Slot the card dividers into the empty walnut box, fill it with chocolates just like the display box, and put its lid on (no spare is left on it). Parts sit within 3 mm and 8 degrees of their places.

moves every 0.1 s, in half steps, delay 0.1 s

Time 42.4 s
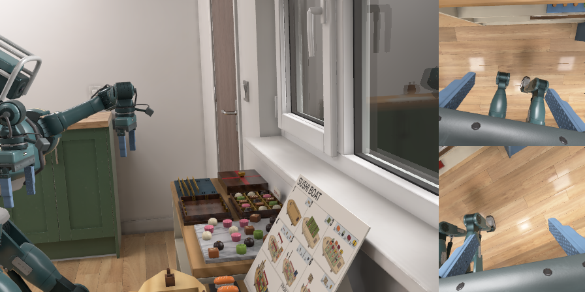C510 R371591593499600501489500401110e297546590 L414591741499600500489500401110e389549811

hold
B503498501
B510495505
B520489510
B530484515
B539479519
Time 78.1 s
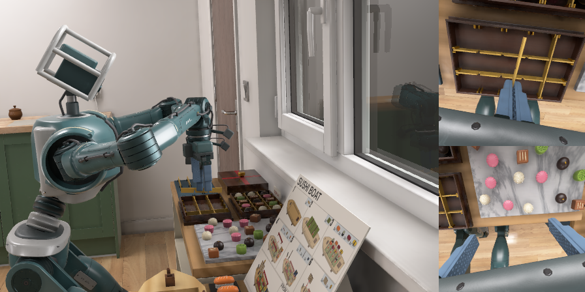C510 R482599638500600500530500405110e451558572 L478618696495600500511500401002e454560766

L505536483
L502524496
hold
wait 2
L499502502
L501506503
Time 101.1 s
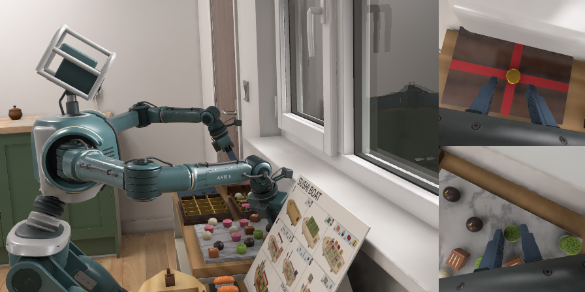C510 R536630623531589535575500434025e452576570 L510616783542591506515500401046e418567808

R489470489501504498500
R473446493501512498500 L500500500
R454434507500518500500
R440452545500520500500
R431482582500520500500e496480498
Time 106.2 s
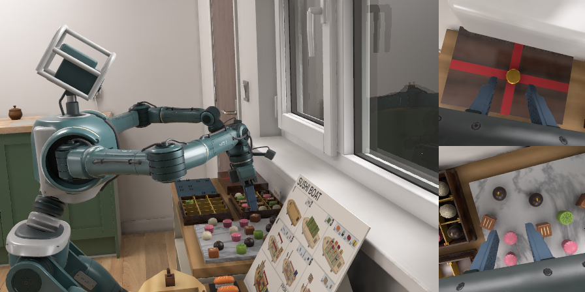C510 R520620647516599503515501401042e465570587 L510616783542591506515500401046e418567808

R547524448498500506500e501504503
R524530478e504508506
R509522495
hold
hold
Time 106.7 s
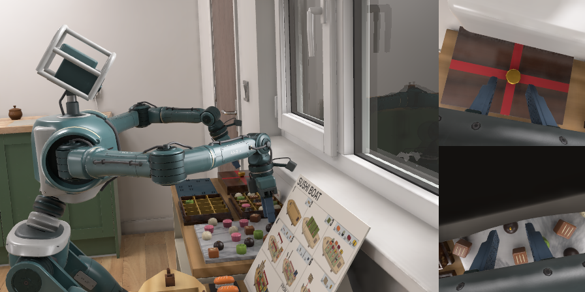C510 R529625637512599502515500401042e465572587 L510616783541591506515500401046e418567808

hold
R501516503500500500497
R503530503500500500496
R503532503
R504522502500500500497
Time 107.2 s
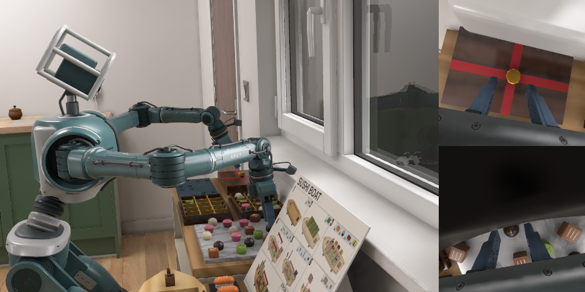C510 R529629637512599502515500401038e465573587 L510616783542591506515500401046e418567808

R502514501
R502506501
hold
hold
R499500502500500500497
hold
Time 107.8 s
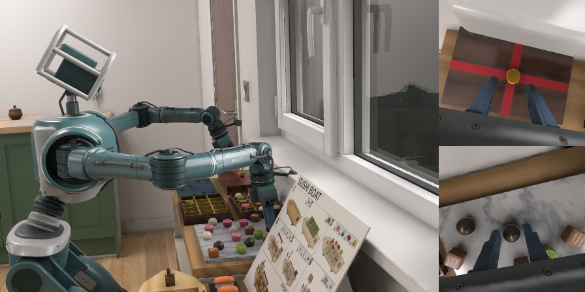C510 R529632637512599502515500401032e466575588 L510616783542591506515500401046e418567808

R500500500500500500497
hold
R500500500500500500497
hold
R500500500500500500497
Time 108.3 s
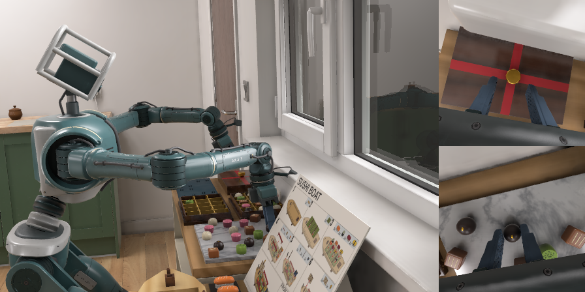C510 R529632637512599502515500401027e466575588 L510616783542591506515500401046e418567808

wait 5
R500500500500498500497
R500500500500498500496
R500500500500500500508
hold
hold
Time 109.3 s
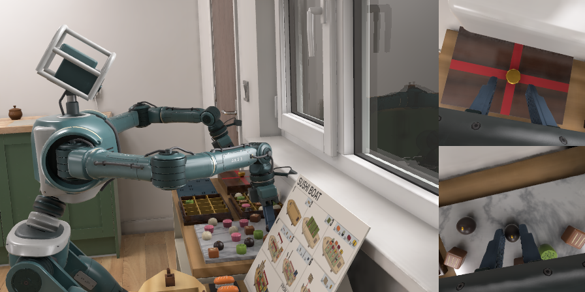C510 R529632637512599502515500401024e466575588 L510616783542591506515500401046e418567808

hold
hold
hold
R500502500
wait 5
R498488499
R495470502
R487444516
R475434535
R461452568e510474522
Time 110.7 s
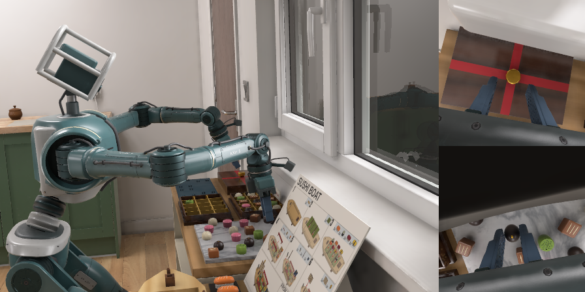C510 R526622641513599502515500401024e466571588 L510616783542591506515500401046e418567808

R452480595e519484538
R451496607e521490548
R449500611502500501500e524494558
R449500611e523496564
R448498609e521494569
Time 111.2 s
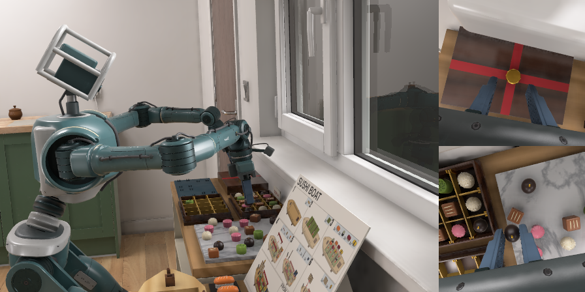C510 R514619666512599502515500401024e470568598 L510616783541591506515500401046e418567808

R448498610
R448500610
R448500609
R450500609
R450498609e499490597
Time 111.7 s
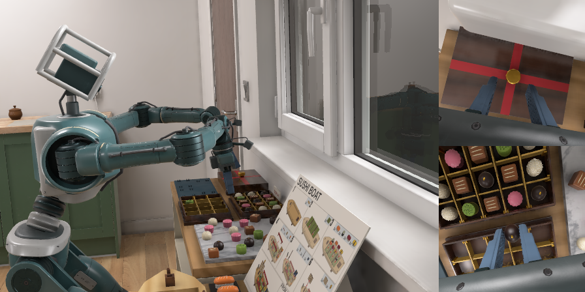C510 R501619696512599502515500401024e475568620 L510616783541591506515500401046e418567808

R449500607
R452506599
R458516584
R476524553
R491526522
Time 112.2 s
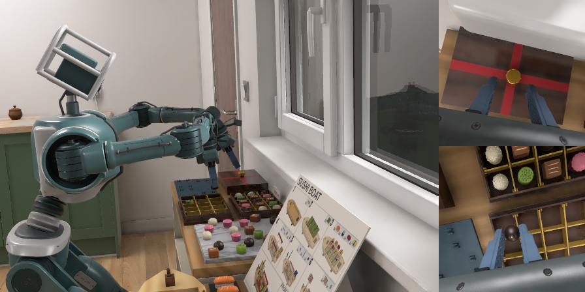C510 R489621722512599502515500401024e473567645 L510616783541591506515500401046e418567808

R498518504
hold
hold
hold
R500510500
R499520502501500498500
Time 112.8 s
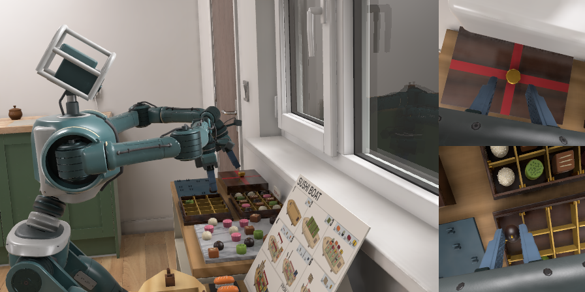C510 R488625723512599502515500401024e473570648 L510616783542591506515500401046e418567808

R499522502
R499518502
R500512500
R500508500500500500510
R500502500500500500508
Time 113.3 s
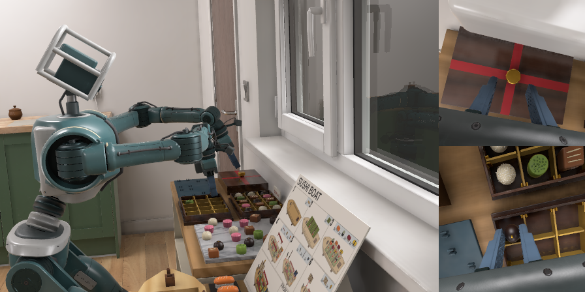C510 R488629723513599502515500401024e473572648 L510616783542591506515500401046e418567808

hold
R500500500
R500498500
R500486500
R500472496499500502510e500476496
R499454476498500504500e504468480
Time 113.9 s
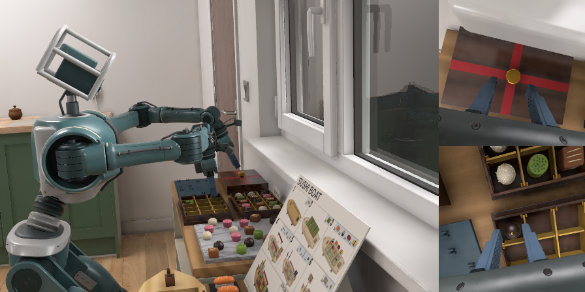C510 R488628723513599502515500401032e473572648 L510616783542591506515500401046e418567808

R498444452500500506500
R501462420500500506500
R503488395500500506500
R501502383500500506500
R501504379497500507500
